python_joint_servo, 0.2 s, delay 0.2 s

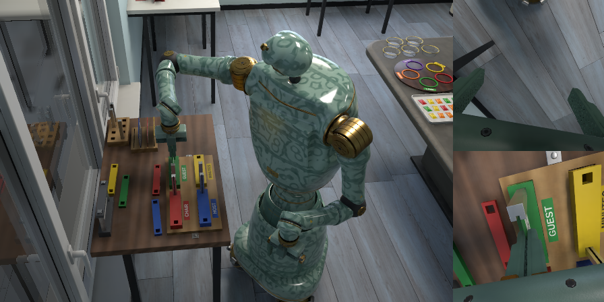R joints 85 69 -81 128 116 -107 37, 400 -294 883, 0 1 -100, -82 57 0, 1. L joints -3 9 -7 125 61 -140 76, 317 234 685, 0 0 -100, -18 98 0, 110. Torso joints 256. Base. Camera 1097 776 2029, -50 -55 -67, -75 66 2
right.servo_j([1.492, 1.212, -1.415, 2.231, 2.029, -1.871, 0.647])
right.gripper.move(0.001)
left.servo_j([-0.058, 0.158, -0.130, 2.176, 1.059, -2.438, 1.323])
left.gripper.move(0.110)
torso.move(0.256)
base.move(0.000, 0.000, 0.000)

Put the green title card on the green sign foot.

right.servo_j([1.489, 1.214, -1.415, 2.233, 2.025, -1.866, 0.646])
right.gripper.move(0.014)
left.servo_j([-0.058, 0.158, -0.129, 2.177, 1.060, -2.439, 1.323])
